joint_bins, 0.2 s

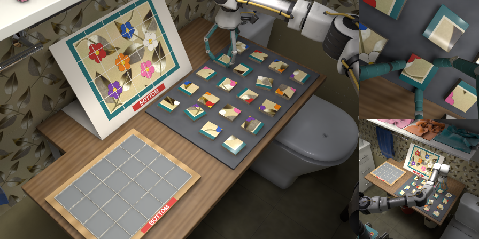R joints 109 60 -98 67 94 -94 -76, 646 -579 21, 0 0 -100, 12 99 0, 55, tips 0 -32 199, 30 16 200, -31 17 199. Torso joints 246. Base. Camera 204 388 859, 36 -56 -74, -84 -55 1

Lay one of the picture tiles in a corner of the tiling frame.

133 127 131 137 129 121 138 59 128 129 128 128 129 129 128 128 128 128 128 128 128
